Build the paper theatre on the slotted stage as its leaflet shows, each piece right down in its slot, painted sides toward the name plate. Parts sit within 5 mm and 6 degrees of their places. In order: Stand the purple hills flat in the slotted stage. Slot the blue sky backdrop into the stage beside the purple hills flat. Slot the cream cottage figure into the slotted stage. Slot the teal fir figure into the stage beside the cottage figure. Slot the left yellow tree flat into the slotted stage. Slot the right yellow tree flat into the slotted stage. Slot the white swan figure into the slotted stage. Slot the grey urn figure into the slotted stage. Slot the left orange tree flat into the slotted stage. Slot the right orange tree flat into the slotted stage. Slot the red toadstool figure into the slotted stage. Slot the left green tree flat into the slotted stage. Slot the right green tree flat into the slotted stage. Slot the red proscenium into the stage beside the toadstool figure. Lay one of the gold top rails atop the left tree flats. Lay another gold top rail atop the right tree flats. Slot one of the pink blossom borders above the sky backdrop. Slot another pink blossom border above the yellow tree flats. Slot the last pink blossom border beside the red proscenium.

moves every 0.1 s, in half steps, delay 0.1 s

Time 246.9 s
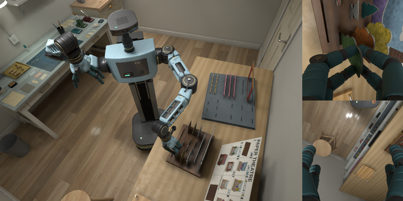C553 R400650399500600500600500508112t519434631i519566631m481566631r481434631e352632445 L499753345531593482580464453000t519514631i519500627m481500626r481515631e526694418

hold
L498502504
L494504504
L494506504
L497506503
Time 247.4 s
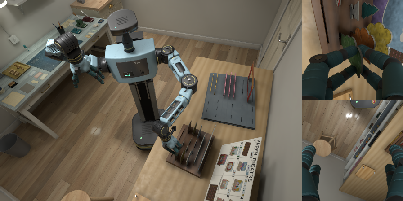C553 R401650399500600500600500508112t519434631i519566631m481566631r481434631e352632445 L499754346531593482580464453000t519514631i519500627m481500626r481515631e526694418

L498508504
L501508503
L501510503
L501512503
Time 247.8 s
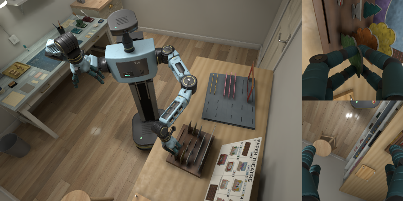C553 R400650399500600500600500508112t519434631i519566631m481566631r481434631e352632445 L498755346531593482580464453000t519514631i519500627m481500626r481515631e525694418

L503514503499502502500
L504514502500502504500
L504514502
L504514502
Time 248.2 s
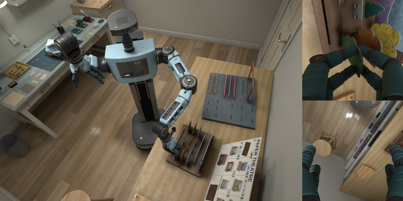C553 R400650399500600500600500508112t519434631i519566631m481566631r481434631e352632445 L498757346531593482580464452000t519514631i519499627m481500626r481515631e526695418

hold
hold
hold
hold
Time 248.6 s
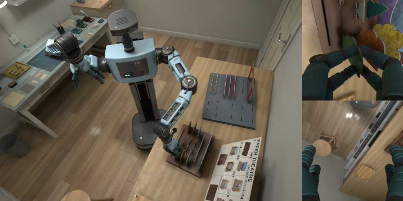C553 R400650399500600500600500508112t519434631i519566631m481566631r481434631e352632445 L499759345529594482581466452000t519514631i519499627m481500626r481515631e526696418

Lt500506500i500493503m500493503r500503500
Lt500505499r500503499
Li500493503m500493503
Lt500504500i500494503m500494503r500503500
Li500497502r500504500
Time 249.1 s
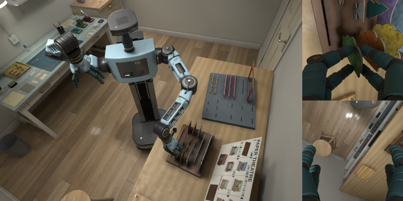C553 R400650399500600500600500508112t519434631i519566631m481566631r481434631e352632445 L499759346529594482581466452009t519519630i519493629m481494629r481517631e526696418

Lt500502501
hold
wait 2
L501486503
L501472503
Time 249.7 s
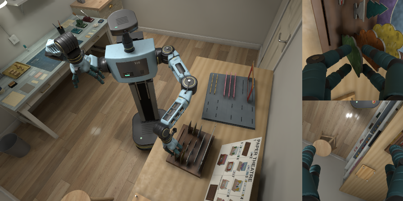C553 R400650399500600500600500508112t519434631i519566631m481566631r481434631e352632445 L499759346529594482581466452014t519521631i519491631m481491631r481521631e526696418

L504452506
L509438510
L527436524
L548440541500498500500
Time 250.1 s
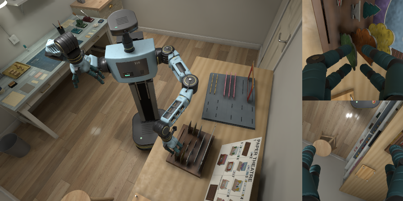C553 R400650399500600500600500508112t519434631i519566631m481566631r481434631e352632445 L499753346529594482581465452014t519521631i519491631m481491631r481521631e527694418

L573448560e580472543
L590454575500496500500e596474562
L602462584
L606466590503496499500
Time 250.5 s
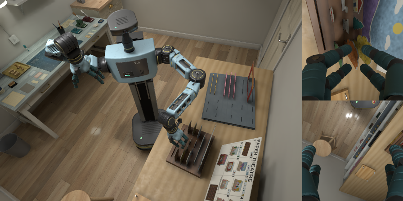C553 R400650399500600500600500508112t519434631i519566631m481566631r481434631e352632445 L509744354530594481581465453014t519521631i519491631m481491631r481521631e540689425

L610470590503496499500
L609474592503494499500
L609478592
L609478592503494499500
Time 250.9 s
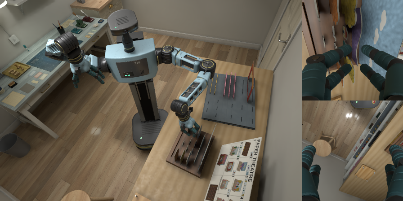C553 R401650399500600500600500508112t519434631i519566631m481566631r481434631e352632445 L527739368530594482582465455014t519521631i519491631m481491631r481521631e555687440

L609480592
L609480592501494498500
L609480594501494498500
L609480594501494498500
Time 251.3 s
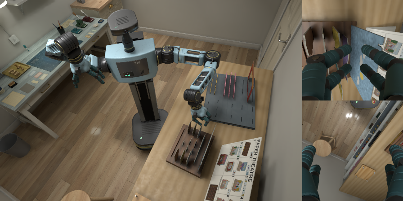C553 R401650399500600500600500508112t519434631i519566631m481566631r481434631e352632445 L545736382531594482583465457014t519521631i519491631m481491631r481521631e565687459

L609482594501494498500
L609482594501494498500
L607480593502494496500
L607478593502494496500e494506605
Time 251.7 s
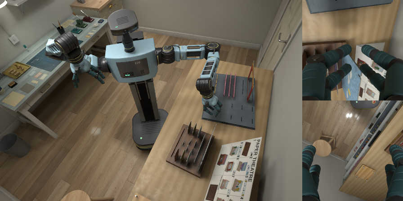C553 R401650399500600500600500508112t519434631i519566631m481566631r481434631e352632445 L563733397532593483584464459014t519521631i519491631m481491631r481521631e569687479

L604474596502494496500e490510599
L601472597501494498500e479512593
L598476600501494498500e475514587
L597484602501494498500
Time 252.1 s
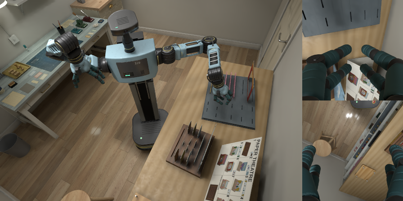C553 R401650399500600500600500508112t519434631i519566631m481566631r481434631e352633445 L580729412533593484585463462014t519521631i519491631m481491631r481521631e567688496

L596494604501494498500
L597500602501494498500
L599504601499494497500
L600506599499494497500e473508550
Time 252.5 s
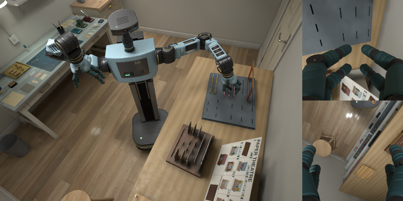C553 R401650399500600500600500508112t519434631i519566631m481566631r481434631e352632445 L597727428534593485586463464014t519521631i519491631m481491631r481521631e562690510

L602508600502494496500e474514543
L602508600502494496500
L600510599
L600514599499496497500
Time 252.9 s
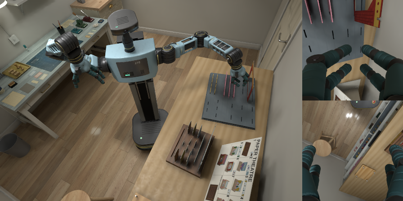C553 R401650399500600500600500508112t519434631i519566631m481566631r481434631e352632445 L614729444535593486587462467014t519521631i519491631m481491631r481521631e558692518

L601516597499496497500
L601518597e500506500
L597520591502496496500e506506491
L589522584502496496500e510508487
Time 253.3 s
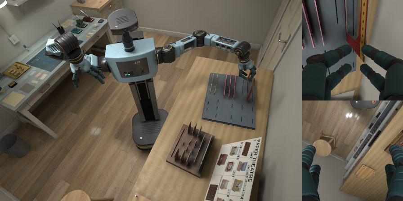C553 R401650399500600500600500508112t519434631i519566631m481566631r481434631e352632445 L631732460535593486587462469014t519521631i519491631m481491631r481521631e557692520

L575524571
L557526556
L537526537
L520522521
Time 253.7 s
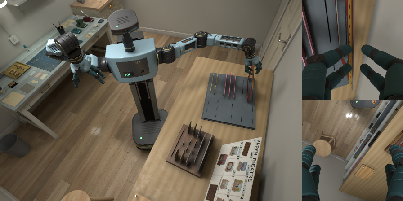C553 R401650399500600500600500508112t519434631i519566631m481566631r481434631e352632445 L644736472536592487587462470014t519521631i519491631m481491631r481521631e558693517

L507514509
L501506503
hold
hold
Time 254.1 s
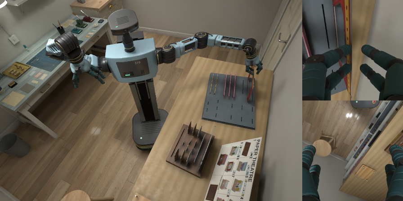C553 R401650399500600500600500508112t519434631i519566631m481566631r481434631e352632445 L647739475537592487587461470014t519521631i519491631m481491631r481521631e559693516

hold
hold
L496498500
hold
L496498500
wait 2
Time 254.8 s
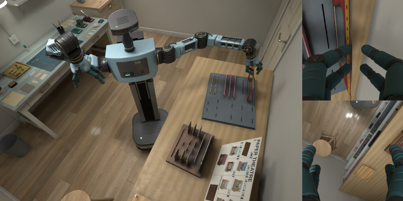C553 R401650399500600500600500508112t519434631i519566631m481566631r481434631e352632445 L647739474537592488587461470014t519521631i519491631m481491631r481521631e559693517

L494500500498498499500
L491502501
L491508501
L495516502
L497522503
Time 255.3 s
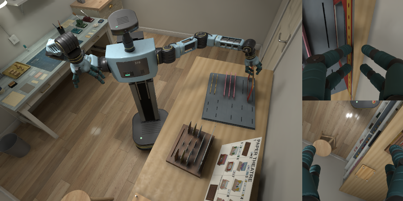C553 R401650399500600500600500508112t519434631i519566631m481566631r481434631e352632445 L646740474537592487587461471014t519521631i519491631m481491631r481521631e558693517

L497526501
L497526501
L497526501
L497518501
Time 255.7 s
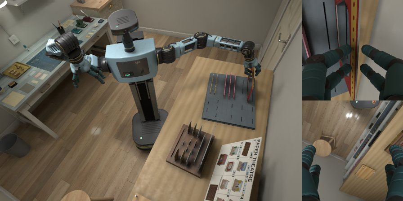C553 R401650399500600500600500508112t519434631i519566631m481566631r481434631e352632445 L646744474537592487587461471014t519521631i519491631m481491631r481521631e558694518

hold
hold
hold
hold
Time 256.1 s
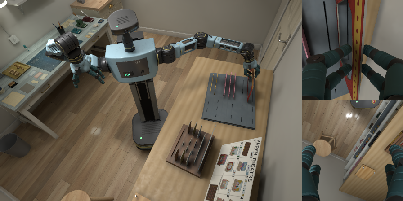C553 R401650399500600500600500508112t519434631i519566631m481566631r481434631e352632445 L646747474537592487587461471014t519521631i519491631m481491631r481521631e558695518

Lt500494500i500507497m500507497r500497500
hold
Lt500494500i500507497m500507497r500497501
Li500505497m500506497r500497500
Lr500496500
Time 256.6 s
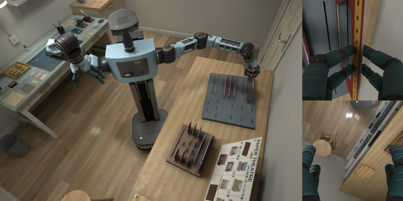C553 R401650399500600500600500508112t519434631i519566631m481566631r481434631e352632445 L646747474537592487587461471001t519515631i519498628m481497628r481518631e558695518

Lt500497500i500504497m500504497
Lt500496500i500505497m500505497r500497500
Lt500495500i500506497m500506497
Lt500494499i500506497r500496500
Lt500494498i500506496r500495499
Lt500494497r500494499
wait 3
L497490501
